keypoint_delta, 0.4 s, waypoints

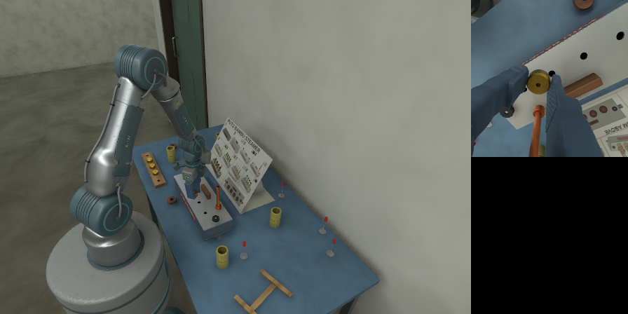R -160 859 914, 0 100 1, 33 -1 94, 30. Base. Camera 1009, 1 60 80, 100 -1 0

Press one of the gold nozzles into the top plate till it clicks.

R541531460514501526488501471
